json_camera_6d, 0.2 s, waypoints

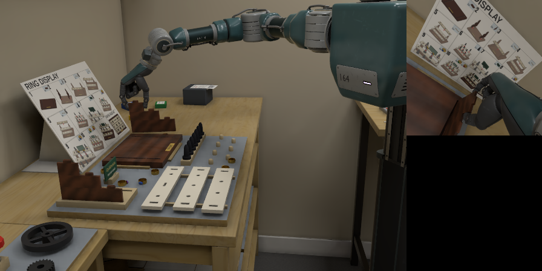R -222 -101 1440, 9 95 29, -98 3 19, 29, tips 15 16 124, 16 75 125, 6 45 62, -10 43 56, -22 42 51. Base. Camera 478, -4 -95 -30
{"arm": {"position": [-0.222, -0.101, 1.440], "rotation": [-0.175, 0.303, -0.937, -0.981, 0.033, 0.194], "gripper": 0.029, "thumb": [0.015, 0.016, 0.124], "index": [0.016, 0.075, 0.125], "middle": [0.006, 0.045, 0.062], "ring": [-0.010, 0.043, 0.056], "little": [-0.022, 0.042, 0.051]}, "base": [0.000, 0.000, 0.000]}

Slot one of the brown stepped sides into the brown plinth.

{"arm": {"position": [-0.222, -0.101, 1.440], "rotation": [-0.175, 0.304, -0.937, -0.980, 0.033, 0.194], "gripper": 0.014, "thumb": [0.017, 0.038, 0.120], "index": [0.018, 0.053, 0.120], "middle": [0.006, 0.045, 0.062], "ring": [-0.010, 0.043, 0.056], "little": [-0.022, 0.042, 0.051]}, "base": [0.000, 0.000, 0.000]}
